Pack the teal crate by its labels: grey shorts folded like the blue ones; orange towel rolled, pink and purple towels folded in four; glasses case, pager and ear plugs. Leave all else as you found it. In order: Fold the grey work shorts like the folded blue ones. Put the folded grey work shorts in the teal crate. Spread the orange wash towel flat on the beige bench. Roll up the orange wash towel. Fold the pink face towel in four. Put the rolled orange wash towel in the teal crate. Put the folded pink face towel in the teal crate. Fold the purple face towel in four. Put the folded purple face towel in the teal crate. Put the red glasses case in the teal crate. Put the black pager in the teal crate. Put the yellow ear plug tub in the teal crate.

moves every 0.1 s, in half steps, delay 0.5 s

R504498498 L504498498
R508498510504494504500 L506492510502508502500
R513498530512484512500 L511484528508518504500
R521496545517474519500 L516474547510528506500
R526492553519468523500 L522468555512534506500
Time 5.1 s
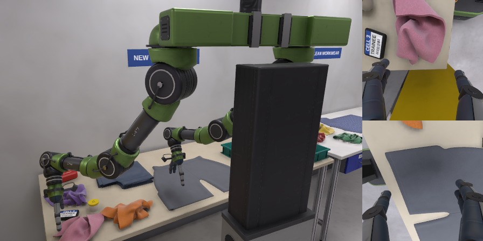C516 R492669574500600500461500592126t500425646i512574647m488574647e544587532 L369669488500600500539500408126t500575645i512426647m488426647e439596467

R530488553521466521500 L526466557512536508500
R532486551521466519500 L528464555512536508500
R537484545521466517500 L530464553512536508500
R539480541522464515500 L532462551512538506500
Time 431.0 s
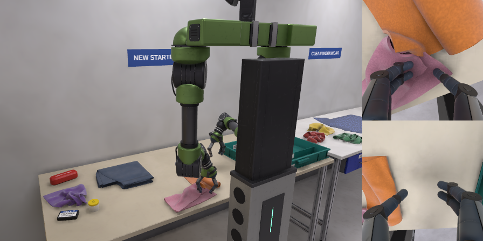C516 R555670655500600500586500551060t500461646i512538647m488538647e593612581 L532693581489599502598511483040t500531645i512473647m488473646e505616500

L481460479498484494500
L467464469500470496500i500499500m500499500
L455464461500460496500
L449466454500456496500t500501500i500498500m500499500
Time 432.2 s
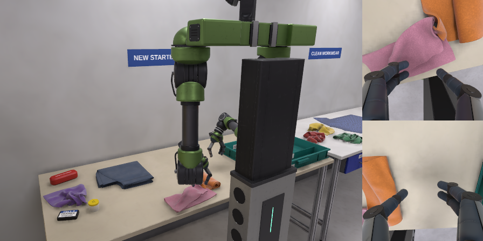C516 R555669655500600500586500551060t500461646i512538647m488538647e593612581 L521675570499600500598501518055t500537645i512464647m488465646e505614483

hold
R475502471t500496500i500504500m500504500 L496498496500498500500
R450506442 L490498492500496500500
R429510418t500488500i500512500m500512500 L486498490500494500500
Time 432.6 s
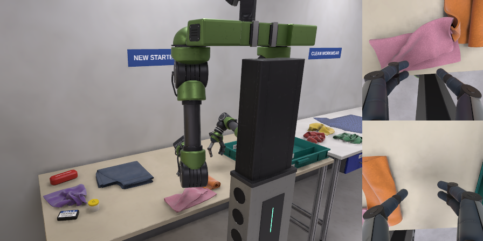C516 R555669655500600500586500551060t500461646i512538647m488538647e593612581 L515672566500600500594500535056t500537645i512464647m488465646e508612474

R421510411t500496500i500504500m500504500 L484500487502494500500
R419510409t500491500i500510500m500509500 L484500487502494500500
R419512409t500496500i500505500m500504500 L484500489500494500500
R419512409t500488500i500512500m500512500 L484500489500494502500
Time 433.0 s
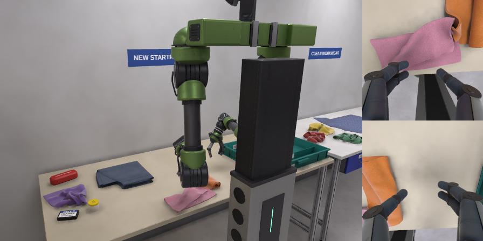C516 R553670653500600500586500551063t500459646i512540647m488540647e593612580 L515672566500600500593500536056t500537645i512464647m488465646e508612474

R421512409t500496500i500504500m500505500 L484500489500494502500
R421510409t500490500i500510500m500511500 L484500489500494500500
R425510412t500485500i500515500m500516500 L486498490500494500500
R444506436t500482499 L490498492
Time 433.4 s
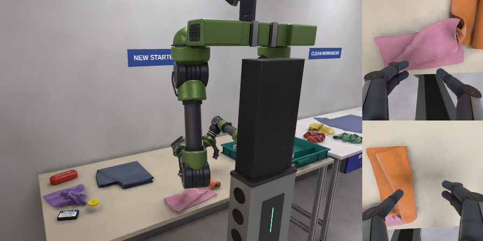C516 R539672637500600500586500551084t500449646i512550647m488549647e593614570 L512672564500600500592499539056t500537645i512464647m488465646e510611472

Rt500488499i500512499m500511499
hold
hold
hold
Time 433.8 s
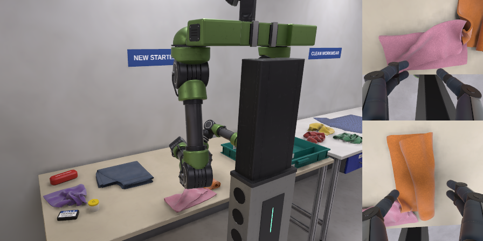C516 R526674623501600500586500551109t500437646i512562647m488563648e594615565 L509672562500600500591500542056t500537645i512464647m488465646e512611471

R502500498
hold
hold
R502500498
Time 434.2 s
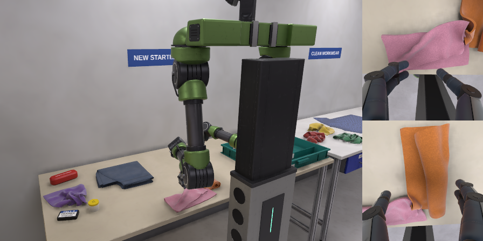C516 R522674619500600500586500551126t500425645i512574646m488574647e594615564 L508672562500600500590500543056t500537645i512464647m488465646e512610470

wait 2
R506504504t500504501i500497501m500498501 L510506504500514502500t500498500i500502500m500502500
R508508512500500502500t500510504i500492503m500493503 L518514511500528502500t500494499i500505499m500505499
R509512518498500504500t500505500i500495500m500495500 L524518515500540504500t500496500i500503500m500503500
R509514520498500506500t500503499i500497499 L523520519500544504500t500490498i500508499m500508499
R511516520i500499498m500499498 L525520519500546504500t500498500i500502500m500502500
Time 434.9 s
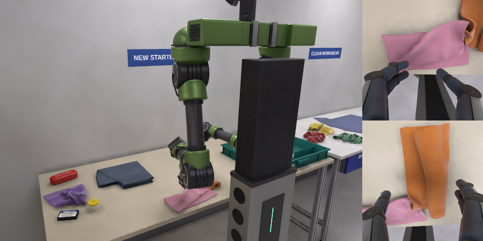C516 R522675619500600500586500551126t500425645i512574646m488574646e594615564 L509672562500600500590500543056t500537645i512464647m488465646e512610470

R511514520498500504500t500503499i500497499m500498499 L525520519500548504500t500501501i500500501m500499501
R509514520498500504500t500504500i500495500m500496500 L525522517500548504500m500498501
R509514520498500506500t500505500i500495500m500495500 L525520517500546504500t500501500i500500501
R509516520498500506500t500505500i500495500m500495500 L525520517500546504500t500499500m500501500
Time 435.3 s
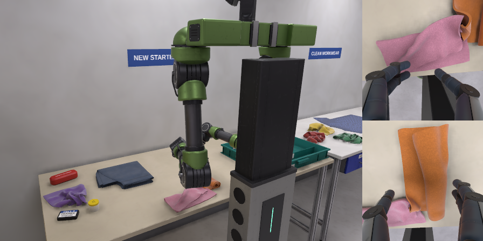C516 R523676621498600499586502551119t500432646i512568647m488568648e594615565 L511675564498600500597502526045t500531645i512469646m488469646e509612475

R511516520t500504500i500495500m500496500 L525520517500546504500t500499500i500501500m500501500
R511514520498500504500t500504500i500495500m500496500 L525520519500548504500t500495499i500505499m500504499
R509514520498500504500t500504500i500495500m500496500 L525522517500548502500t500497500i500503499m500503500
R509514520498502504500t500504500i500495500m500495500 L525520517500546502500t500496499i500504499m500503499
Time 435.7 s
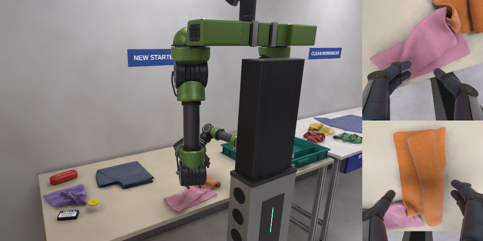C516 R524679625496600497586505551111t500436646i512563647m488564647e593615566 L515678567496600501600504500046t500532645i512469647m488469647e507614481

R509514518498500504500t500504500m500495500 L523520517500544502500t500490497i500509498m500508498
R508510512498500504500t500504500i500496500m500497500 L518514511500532502500t500498500i500502500m500502500
Rt500511501i500491501m500492501 Lt500503502i500498501m500499501
Rt500503500i500497500m500497500 L506502500t500506502
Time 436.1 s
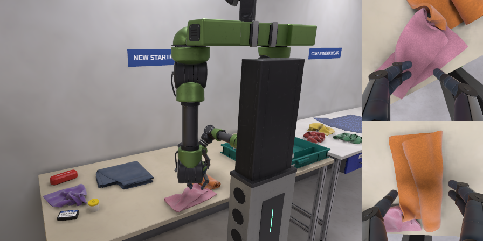C516 R526681628493600496586508551101t500440646i512558646m488560647e592615568 L519681570494600502597506477040t500529645i512472647m488471646e505614486

Rt500498500i500502500m500500499
Rt500495499m500503499
hold
Rm500501500
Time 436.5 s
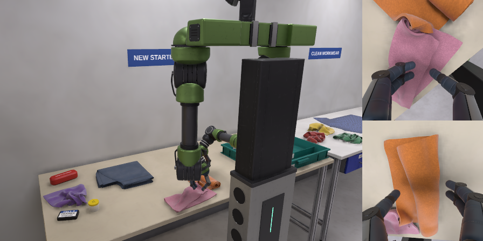C516 R527684631491599495585510551088t500447646i512552647m488554647e592614571 L522684573493600503589508455032t500524645i512476646m488475646e505615493

hold
R500498500
hold
R500498500
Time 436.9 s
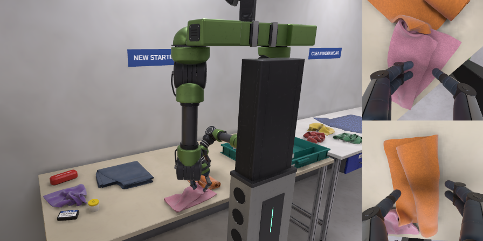C516 R527684631491599495585511551090t500446646i512553647m488553646e592614571 L522685573493600503589508454038t500528645i512474647m488473646e505615493

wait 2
R502510498498500502500t500501500i500499500m500499500
R502522500498500504500i500499500
R502532500496500506500t500505500i500497500m500496500
R502534500496500508500t500504500i500497500m500496500
R504536498494500510500
R504534498494500514500t500507500i500494500m500493500
